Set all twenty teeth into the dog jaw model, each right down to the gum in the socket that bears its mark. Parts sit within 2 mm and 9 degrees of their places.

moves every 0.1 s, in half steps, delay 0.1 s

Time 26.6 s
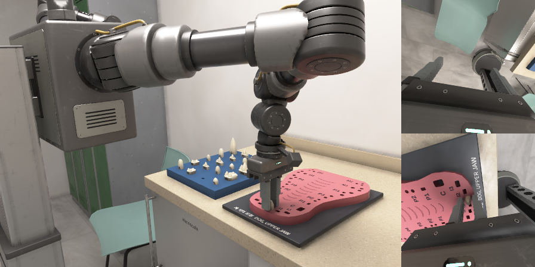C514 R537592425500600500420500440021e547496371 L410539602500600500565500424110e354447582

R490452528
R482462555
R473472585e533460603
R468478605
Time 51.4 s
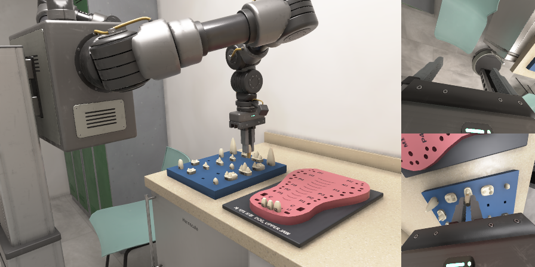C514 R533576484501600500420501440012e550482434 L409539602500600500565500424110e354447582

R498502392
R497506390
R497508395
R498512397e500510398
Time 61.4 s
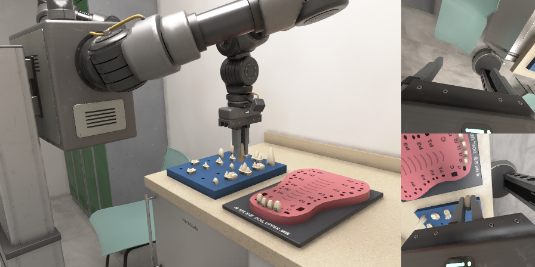C514 R525566448500600501420500440013e552476400 L409539602500600500565500424110e354447583

R569512406e468518379
R567526411e469532390
R562540415
R553554430
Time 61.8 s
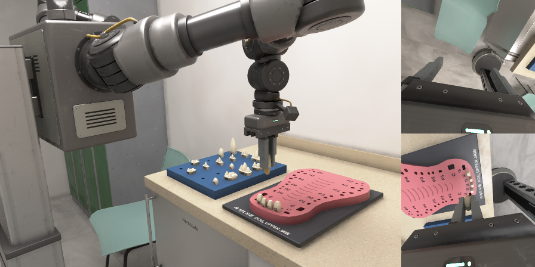C514 R538570429499600500420500440013e546481374 L409539602500600500565500424110e354447582

R540562446
R525562468
R515554483
R507540495
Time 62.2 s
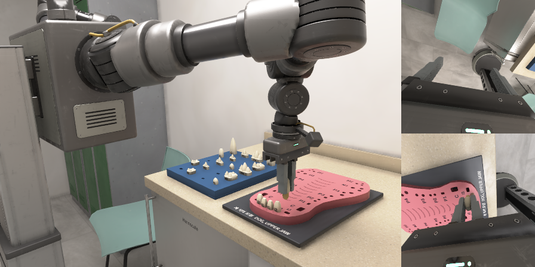C514 R546582419499600500420500440013e543491363 L410539602500600500565500424110e354447582

R502524499
R500512500
hold
R500500500
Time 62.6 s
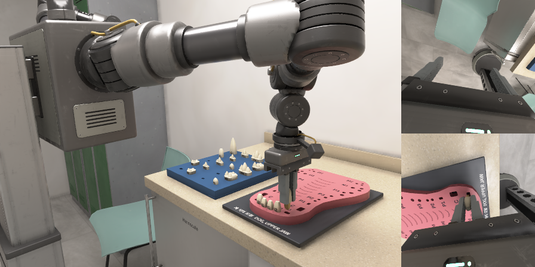C514 R546587419500600500420500440013e543493364 L409539602500600500565500424110e354447582

hold
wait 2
R500502500
R499506498
R497512499
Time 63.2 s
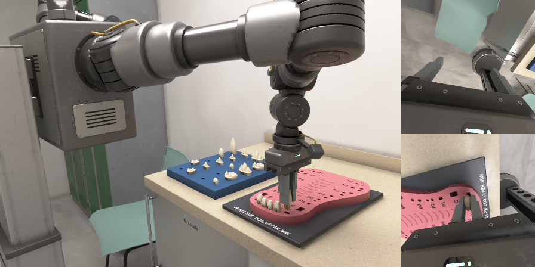C514 R546587419500600500420500440013e543494364 L409539602500600500565500424110e354447582

R497518499
R500522500
R500524500
R500522500e502518499
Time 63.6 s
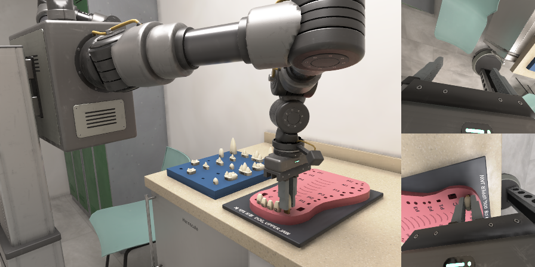C514 R546591419500600500420500440013e544495364 L409539602500600500565500424110e354447582

R500518500e501520502
hold
hold
hold
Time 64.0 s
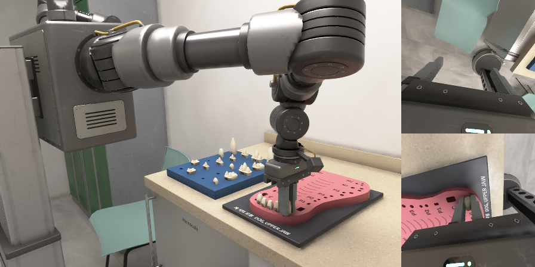C514 R546594419500600500420500440013e544498365 L409539602500600500565500424110e354447582

R500500500500500500511
hold
hold
hold
hold
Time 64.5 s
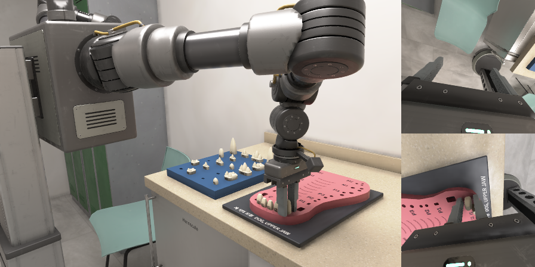C514 R546594419500600500420500440024e544498365 L409539602500600500565500424110e354447582

hold
R500488500
R500474500
R500458500
R497450503
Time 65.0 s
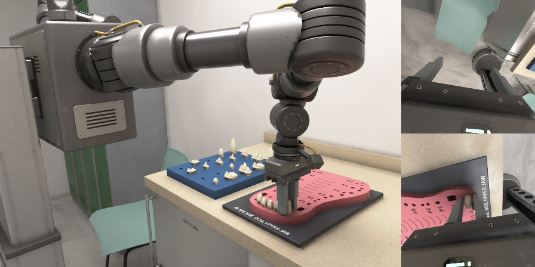C514 R546591419500600500420500440024e544497364 L410539602500600500565500424110e354447582

R493450529
R485460556
R479470583
R476476597
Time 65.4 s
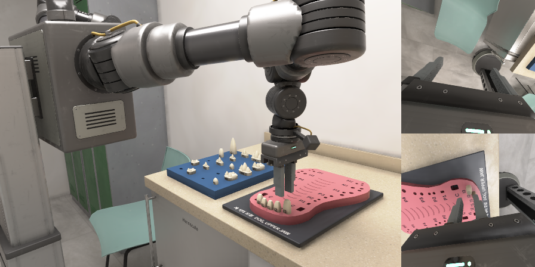C514 R544581426500600500420500440024e547491372 L409539601500600500565500424110e354447582

R475480604e536464611
R473482605500500500505e529464616
R472484603e521470617
R472486603e513476614
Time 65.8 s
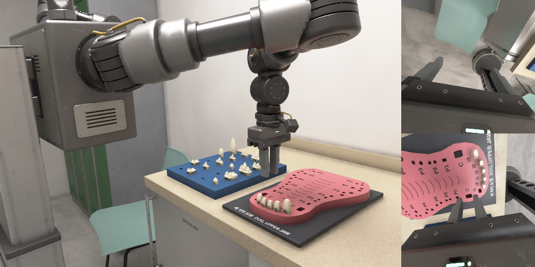C514 R540578444500600500420500440024e552486390 L410539602500600500565500424110e354446582

R475486604
R473488607
R475490604
R474490602
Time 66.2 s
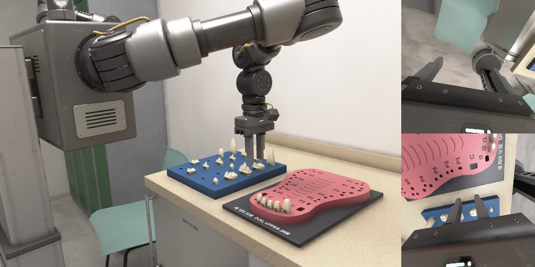C514 R534575465500600499420500440029e553482413 L409539602500600500565500424110e354447582

R474490602
R472492603e476490602
R473494605
R473494605
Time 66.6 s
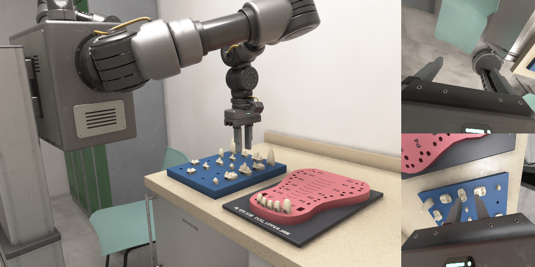C514 R528573486500600499420500440029e550481434 L409539602500600500565500424110e354447582

R473496605
R475498604
R475498604
R474500602e446504588
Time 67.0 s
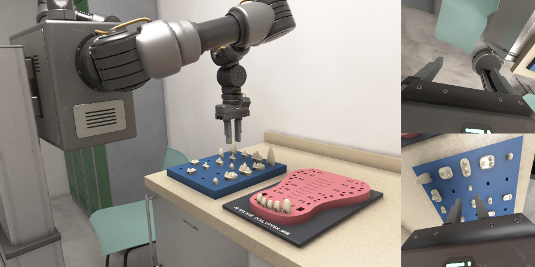C514 R522572510500600499420500440029e539481459 L409539602500600500565500424110e354447582

R473504600e441506586
R475508600e436510584
R479512585
R484516570
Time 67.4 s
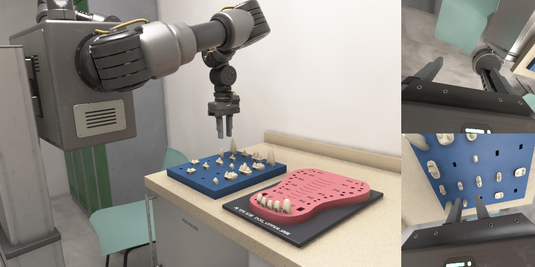C514 R517573528500600499420499440029e530482472 L409539602500600500565500424110e354447582

R488520549
R493522529
R498514512
hold
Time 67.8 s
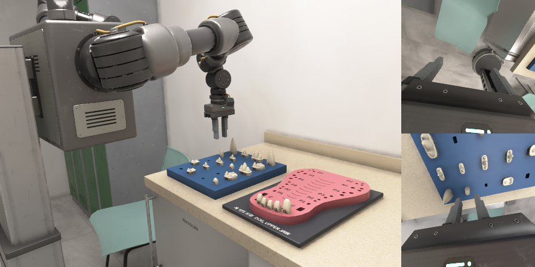C514 R514577539500600499420500440029e521487481 L409539602500600500565500424110e354447582

R500500500
hold
hold
R500524500
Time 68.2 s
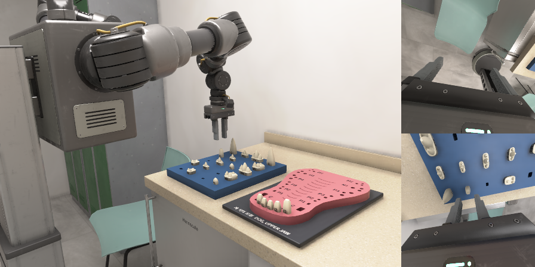C514 R514578539500600500420500440029e521487482 L409539602500600500565500424110e354447582

R501546502
R501560502
R501558502
R500554500
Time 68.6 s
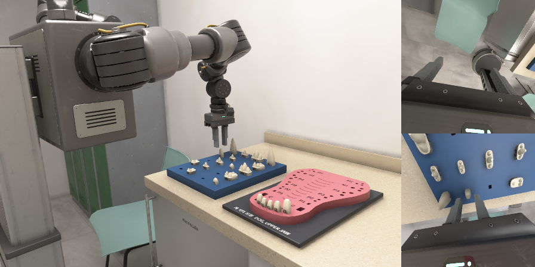C514 R514586540500600500420500440029e520493483 L409539602500600500565500424110e354447582

R499548498
R499534498
R502520499
hold
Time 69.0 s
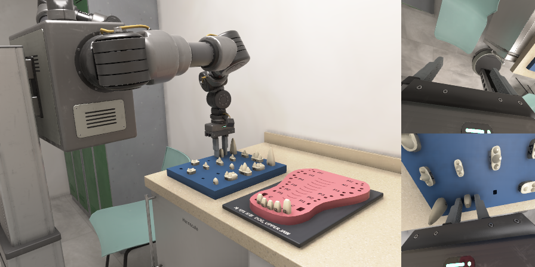C514 R514595539500600500420500440029e520499484 L409539602500600500565500424110e354447582

hold
R500500500500500500471
hold
hold
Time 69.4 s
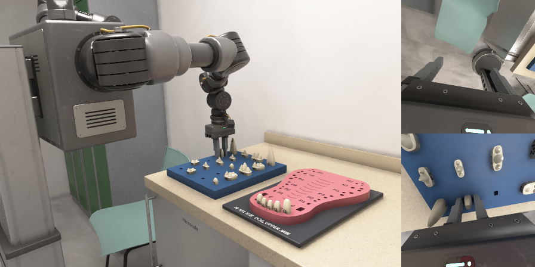C514 R514596539500600500420500440014e520500484 L409539602500600500565500424110e354447582

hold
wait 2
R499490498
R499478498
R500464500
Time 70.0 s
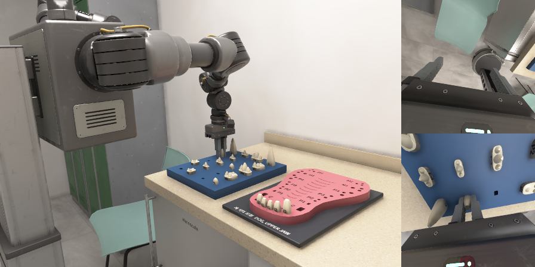C514 R514595539500600500420500440013e520500484 L409539602500600500565500424110e354447582

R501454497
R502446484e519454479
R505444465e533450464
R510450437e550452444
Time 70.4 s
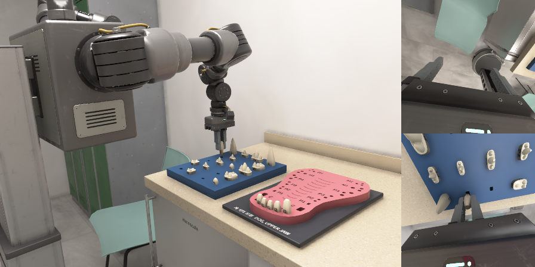C514 R514587538500600500420500440014e522494482 L409539602500600500565500424110e354447582

R515458413
R516472400
R517478397
R515486396
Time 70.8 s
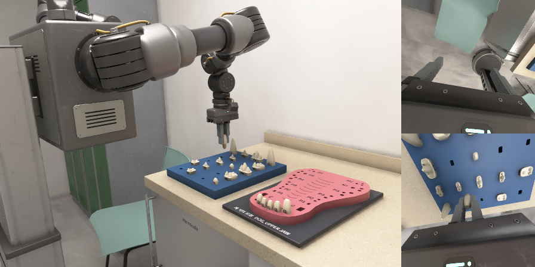C514 R517578523501600500420501440013e533485469 L409539602500600500565500424110e354447582

R517490395e551484411
R517494395e545486411
R517496395e541490411
R517500395e536496411
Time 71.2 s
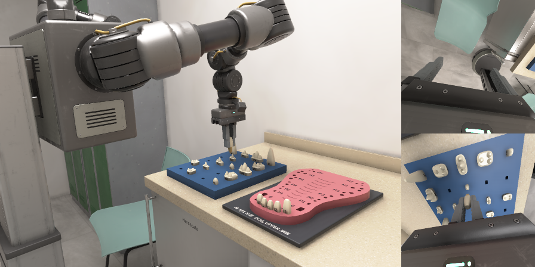C514 R521576502500600500420501440013e544482451 L409539602500600500565499424110e354447582

R516502393e534500405
R517504395e528502406
R517506397e524506403
R515508398e519506401
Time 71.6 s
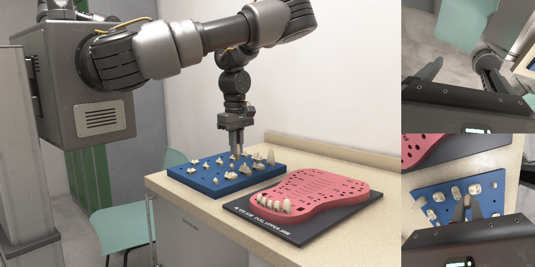C514 R524576481500600500420500440013e551482432 L409539602500600500565500424110e354447582

R517510395e515512396
R515514396e508512397
R515518398
R515522402
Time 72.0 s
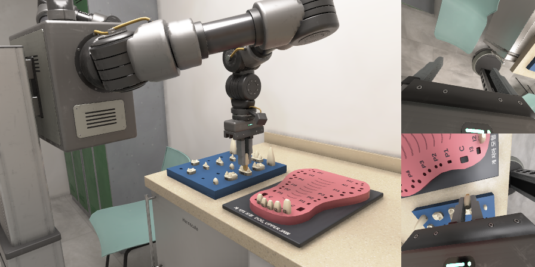C514 R528578461500600500420500440013e554484412 L409539602500600500565500424110e354447582

R515524411
R512526430
R508528447
R505524470
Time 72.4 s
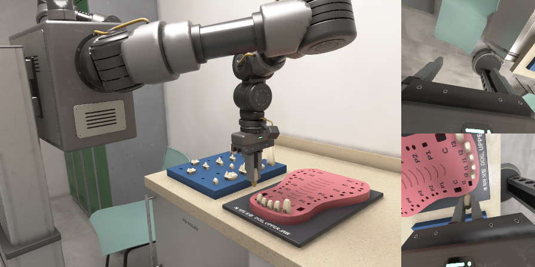C514 R531583443500600500420500440013e553490392 L409539602500600500565500424110e354447582

R503518486
R500510496
R500504500
hold
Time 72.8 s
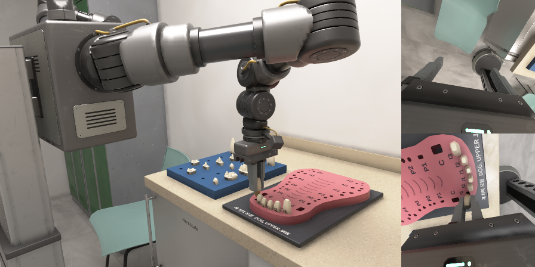C514 R531587438500600500420500440013e553493388 L409539602500600500565500424110e354447582

hold
R500502500
R498506501
R498512501
R498518501
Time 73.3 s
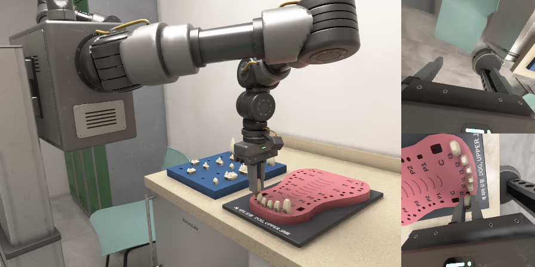C514 R531587439500600500420500440013e553493388 L409539602500600500565500424110e354447582

R500522500
R500524500
R500522500
R500518500
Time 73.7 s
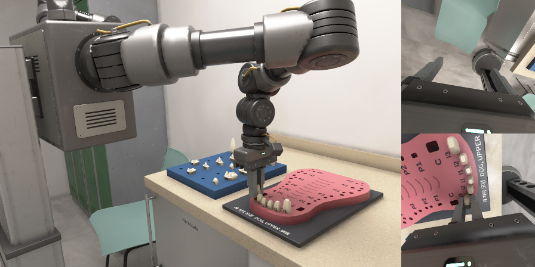C514 R531592439500600500420500440013e553497390 L409539602500600500565500424110e354447582

hold
hold
hold
R500506500500500500510
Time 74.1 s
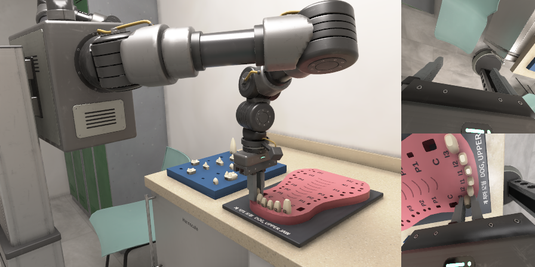C514 R531593439500600500420500440013e553497390 L409539602500600500565500424110e354447582

hold
hold
hold
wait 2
R500490500e500486500
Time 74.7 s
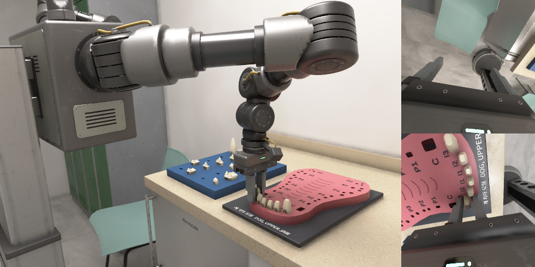C514 R531594439500600500420500440023e553498390 L409539602500600500565500424110e354447582

R500476500
R500458500
R502448504
R510450528
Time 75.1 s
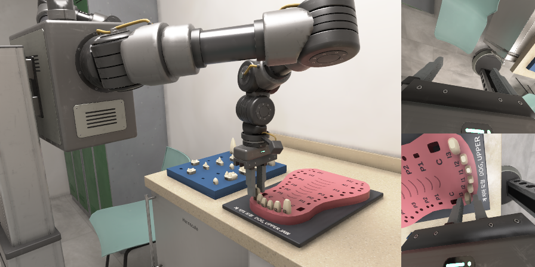C514 R531588439500600500420500440023e553494389 L410539602500600500565500424110e354447582

R519462555
R526470578
R531474589
R533476593e504472576
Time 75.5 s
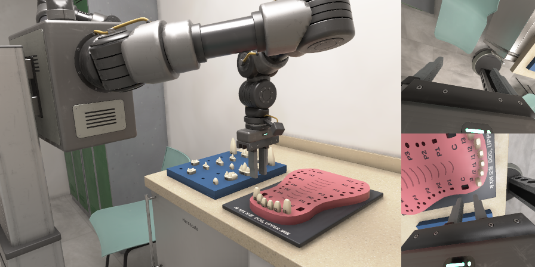C514 R536580453500600500420500440023e554487400 L409539602500600500565500424110e354447582

R532478591502500499510
R531480589
R532482591
R533484593
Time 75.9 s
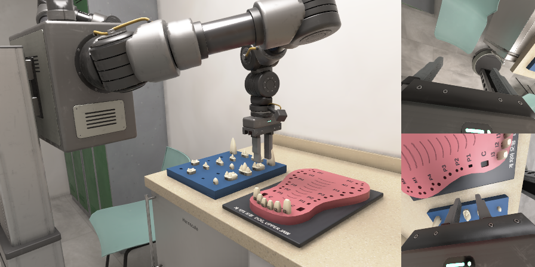C514 R541576469500600500420500440033e554484412 L409539602500600500565500424110e354447582

R533486593
R533490593500500500500e484488585
R533490593e480492587
R533494594e476498588
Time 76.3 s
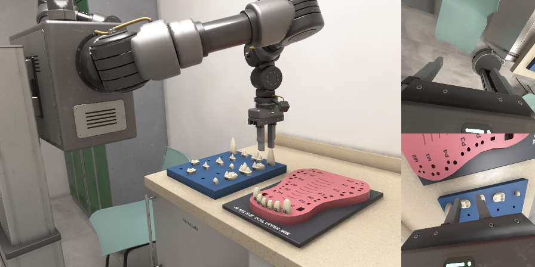C514 R548574488500600500420500440033e552482429 L410539602500600500565500424110e354447582

R532500591
R530506581
R524514568
R517522545
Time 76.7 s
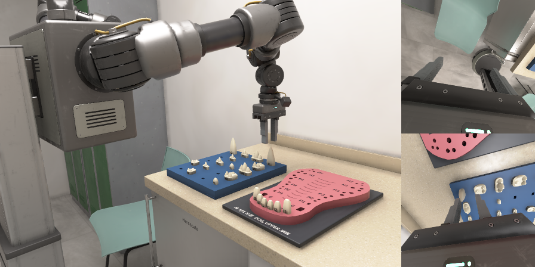C514 R554574507500600500420500440033e545484450 L409539602500600500565500424110e354447582

R511524526
R504516509
hold
hold
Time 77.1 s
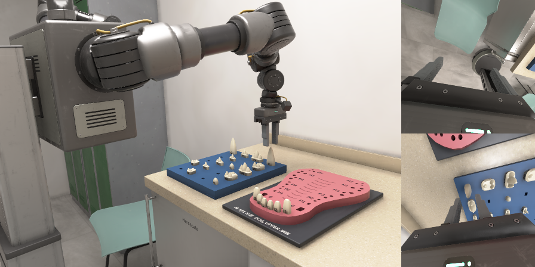C514 R556578510500600500420500440033e543487454 L409539602500600500565500424110e354447582

hold
hold
R502522499
R501546497
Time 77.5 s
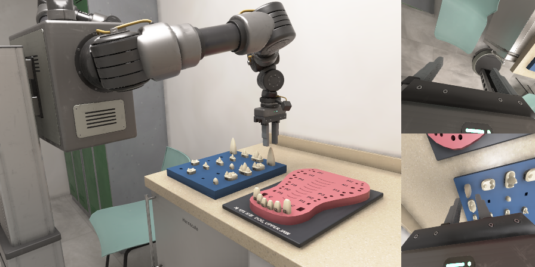C514 R556578510500600500420500440033e543487454 L409539602500600500565500424110e354447582

R501562497
R502560499
R500556500
R500548500
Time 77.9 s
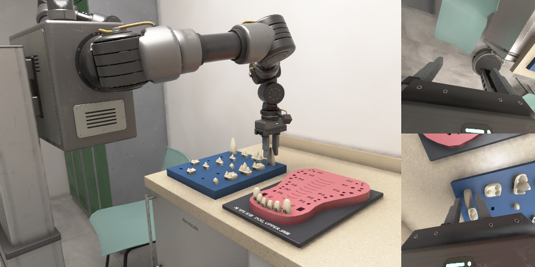C514 R556589510500600500420500440033e544494455 L410539602500600500565500424110e354447582

R500532500
R499518498
R500508500
hold
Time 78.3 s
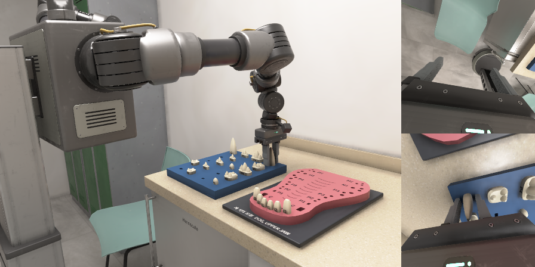C514 R556595510500600500420500440033e544499456 L409539602500600500565500424110e354447582

hold
R500498500500500500466
hold
hold
hold
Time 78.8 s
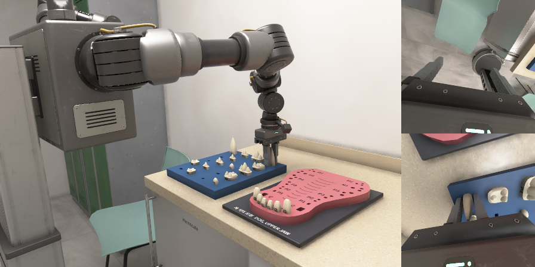C514 R556595510500600500420500440019e544499456 L409539602500600500565500424110e354447582

hold
hold
R499490498
R499480498
R500464500
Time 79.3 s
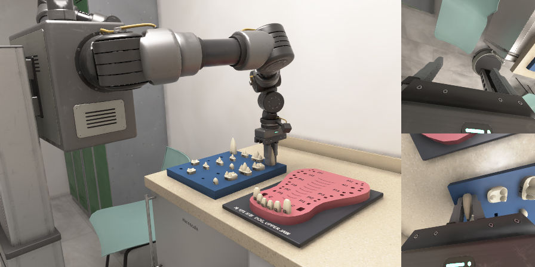C514 R556594510500600500420500440019e544499456 L409539602500600500565500424110e354447582

R500454496500498500500e502464490
R499458472500488500500e513462469
R499470446500476500500e522464445
R498480429500466500500e526470433
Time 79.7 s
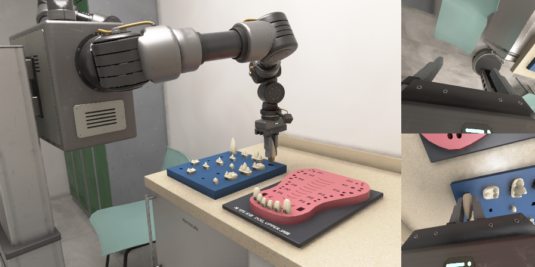C514 R556587507501600500423501436019e545493453 L409539602500600500565500424110e354447582

R499484425501462502500e523472432
R499488426499462503500
R499490426498462501500
R497490427500462500500
